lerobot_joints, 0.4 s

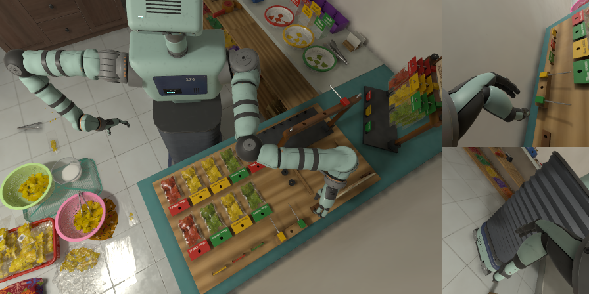R joints -29 95 -35 122 -81 41 40, 63 -379 711, 1 0 -100, -50 87 -1, 81, tips 13 -10 103, 18 89 104, 3 90 105. L joints 91 8 97 91 4 -122 -49, 556 457 968, 8 3 -100, -96 28 -6, 35, tips 13 -16 105, 18 -63 105, 4 -63 105. Torso joints 221. Base. Camera 655 73 1749, -40 7 -91, 8 100 4
{"right_j1.pos": -29.0, "right_j2.pos": 95.2, "right_j3.pos": -35.2, "right_j4.pos": 121.8, "right_j5.pos": -81.3, "right_j6.pos": 41.0, "right_j7.pos": 40.3, "right_grip.pos": 100, "right_thumb_x.pos": 12.6, "right_thumb_y.pos": -10.3, "right_thumb_z.pos": 103.3, "right_index_x.pos": 17.8, "right_index_y.pos": 89.0, "right_index_z.pos": 104.3, "right_middle_x.pos": 3.4, "right_middle_y.pos": 89.6, "right_middle_z.pos": 105.3, "left_j1.pos": 91.1, "left_j2.pos": 8.4, "left_j3.pos": 97.1, "left_j4.pos": 90.9, "left_j5.pos": 3.8, "left_j6.pos": -122.3, "left_j7.pos": -48.8, "left_grip.pos": 43, "left_thumb_x.pos": 13.2, "left_thumb_y.pos": -15.9, "left_thumb_z.pos": 104.6, "left_index_x.pos": 18.1, "left_index_y.pos": -62.9, "left_index_z.pos": 105.4, "left_middle_x.pos": 3.9, "left_middle_y.pos": -63.2, "left_middle_z.pos": 104.9, "t1.pos": 220.7, "forward.pos": 0.0, "left.pos": 0.0, "turn_left.pos": 0.0}

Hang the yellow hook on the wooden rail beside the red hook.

{"right_j1.pos": -29.0, "right_j2.pos": 95.2, "right_j3.pos": -35.2, "right_j4.pos": 121.8, "right_j5.pos": -81.3, "right_j6.pos": 41.0, "right_j7.pos": 40.3, "right_grip.pos": 100, "right_thumb_x.pos": 12.6, "right_thumb_y.pos": -10.3, "right_thumb_z.pos": 103.3, "right_index_x.pos": 17.8, "right_index_y.pos": 89.0, "right_index_z.pos": 104.3, "right_middle_x.pos": 3.4, "right_middle_y.pos": 89.6, "right_middle_z.pos": 105.3, "left_j1.pos": 88.2, "left_j2.pos": 8.3, "left_j3.pos": 96.2, "left_j4.pos": 79.9, "left_j5.pos": 8.4, "left_j6.pos": -123.1, "left_j7.pos": -57.0, "left_grip.pos": 43, "left_thumb_x.pos": 13.0, "left_thumb_y.pos": -15.7, "left_thumb_z.pos": 104.5, "left_index_x.pos": 18.0, "left_index_y.pos": -62.6, "left_index_z.pos": 105.4, "left_middle_x.pos": 3.9, "left_middle_y.pos": -63.1, "left_middle_z.pos": 105.7, "t1.pos": 220.7, "forward.pos": 0.0, "left.pos": 0.1, "turn_left.pos": 0.0}
